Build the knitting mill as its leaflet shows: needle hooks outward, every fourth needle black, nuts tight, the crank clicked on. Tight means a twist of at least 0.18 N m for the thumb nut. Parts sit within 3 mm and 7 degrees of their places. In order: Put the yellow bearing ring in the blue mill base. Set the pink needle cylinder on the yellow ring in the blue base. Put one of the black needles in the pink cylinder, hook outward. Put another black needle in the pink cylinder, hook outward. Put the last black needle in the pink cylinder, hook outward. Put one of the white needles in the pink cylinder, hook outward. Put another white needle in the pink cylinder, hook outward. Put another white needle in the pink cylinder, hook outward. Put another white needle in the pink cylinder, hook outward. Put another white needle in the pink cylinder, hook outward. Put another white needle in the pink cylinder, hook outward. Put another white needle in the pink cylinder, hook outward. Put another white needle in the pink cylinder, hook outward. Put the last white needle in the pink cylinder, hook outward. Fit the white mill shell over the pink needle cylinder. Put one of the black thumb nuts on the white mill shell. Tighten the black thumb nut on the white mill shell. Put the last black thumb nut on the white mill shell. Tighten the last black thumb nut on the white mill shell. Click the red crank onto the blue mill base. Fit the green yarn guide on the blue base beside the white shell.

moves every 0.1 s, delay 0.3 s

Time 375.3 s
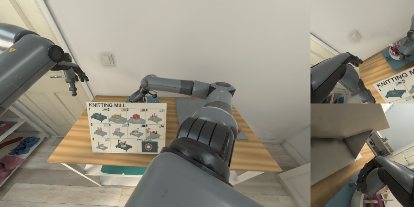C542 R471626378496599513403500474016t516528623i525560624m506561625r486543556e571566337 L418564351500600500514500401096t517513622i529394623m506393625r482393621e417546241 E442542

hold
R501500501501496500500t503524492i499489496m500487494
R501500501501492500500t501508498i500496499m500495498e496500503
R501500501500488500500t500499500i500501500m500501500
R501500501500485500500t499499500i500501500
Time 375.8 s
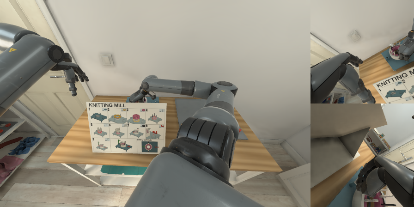C542 R471626378496599514403500475017t516528623i525560624m506561625r486543556e571566336 L418564351500600500514500401096t517513622i529394623m506393625r482393621e417546241 E442542

R501500501500478500500t499499500i500501500m500502500
R502500500500471499500t499498500i500501500m500502500
R502501500500468499500t500495500i501506500m500507500r500499502
R501500500499470500500i501508499m500509499r500499505
R500499500499481500500t501498500r500497506
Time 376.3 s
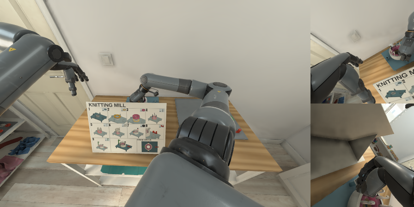C542 R472626378491599512421500438024t516525623i525564625m506565625r486543556e566569339 L418564351500600500514500401096t517513622i529394623m506393625r482393621e417546241 E442542

Ri500503500m500502500r500498506
Rr500499505
Rt500501500r500500504
hold
hold
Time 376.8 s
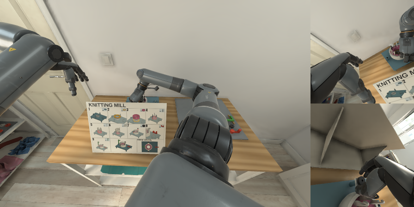C542 R472626378489599508437500422034t517522623i526572625m506572625r487540564e559572342 L418564351500600500514500401096t517513622i529394623m506393625r482393621e417546241 E442542

Rt500502500i500497500m500497500
Rt500504500i500495500m500495500
Ri500495500m500495500
Rt500504500i500495500m500495500
Rt500503500i500495500m500495500
Rt500499500i500495500m500495500
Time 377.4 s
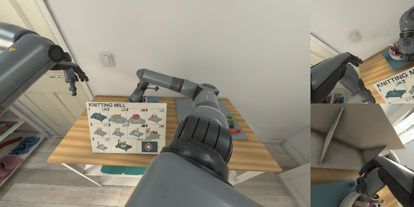C542 R472626378489599508437500422025t517525623i525567625m506567625r487540566e559572342 L418564351500600500514500401096t517513622i529394623m506393625r482393621e417546241 E442542

R500500499i499495500m500499500
Rt500501500i500499500m500499500
Rt501514497i500495498m500494497r500500499
Rt503525492i499490496m500488495r500500497
Rt503524492i499489496
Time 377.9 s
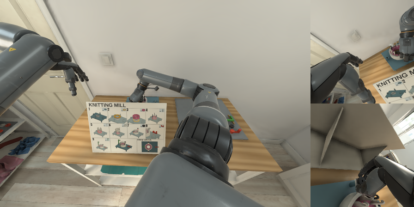C542 R472626378489599509437500422019t517526623i525561625m506563625r487540566e559572342 L418564351500600500514500401096t517513622i529394623m506393625r482393621e417546241 E442542

Rm500488495r500500497
Rt502522493r500500497
R500500499500505500500r500500497
R499500499500510500500r500500497
R499499499500512500500
R500499500500513500500t503524492i499489496m500487495r500501497e509492497
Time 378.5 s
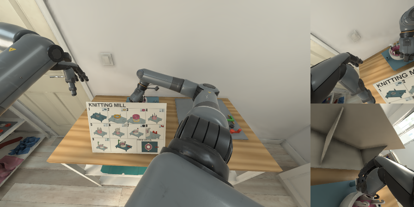C542 R472626378489599508436500423017t517528623i525561624m506563624r487540562e560572342 L418564351500600500514500401096t517513622i529394623m506393625r482393621e417546241 E442542

R499500500500513500500
R499500500501512500500
R500500500501512500500t503525491i499488496m500486494r500501499
R500500500500512500500t503527490i499487495
R500500500500512500500r500501499
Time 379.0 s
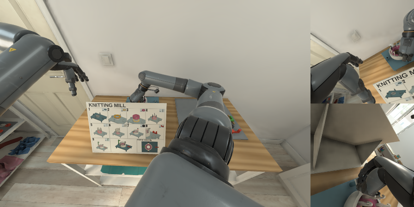C542 R471627378492599511420500439017t517528623i525560624m506563625r487541558e565569340 L418564351500600500514500401096t517513622i529394623m506393625r482393621e417546241 E442542

R499500500500513500500t503528489m500485493r500501499
R499500500500513500500i499486495
R499499500500512501500
R499500500500512500500e508491496
R499500500500511500500
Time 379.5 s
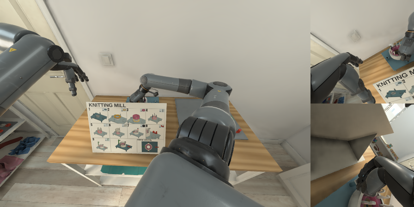C542 R471627378495599512408500460016t517529623i525560624m506563625r486542556e569566338 L418564351500600500514500401096t517513622i529394623m506393625r482393621e417546241 E442542

R500499500500507500500
hold
R500500500
hold
Rt503522493i499490496m500488495
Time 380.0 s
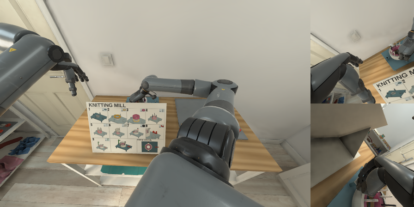C542 R471626378497599513403500476016t516529623i525560624m506563625r486543556e571563336 L418564351500600500514500401096t517513622i529394623m506393625r482393621e417546241 E442542

Rt501507498i500496499m500496498
Rt500499500i500501500m500501500
Rt500499500i500501500m500501500
Rt500499500i500502500m500502500
Rt500498500i500502500m500502500
Rt500495500i501507500m500506500r500499502
Rt500490500i501513500m500511500r500499505
Rt500492500r500497506
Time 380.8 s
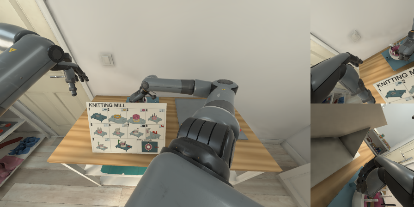C542 R471626378496599513403500476023t516525623i525564625m506566625r486543556e571563336 L418564351500600500514500401096t517513622i529394623m506393625r482393621e417546241 E442542

Rt500496500r500498506
Rr500499505
Rr500500504
hold
hold
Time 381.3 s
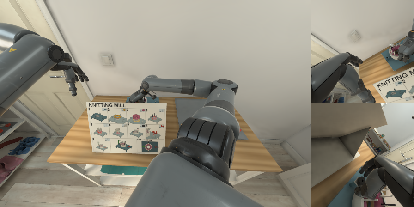C542 R471626378497599513403500476042t516517623i526576625m506576625r487540564e571563336 L418564351500600500514500401096t517513622i529394623m506393625r482393621e417546241 E442542

R500499500501498500500
R501499501501486500500
R500500502500475500500
R495500505499481500500
R491500508500493500500
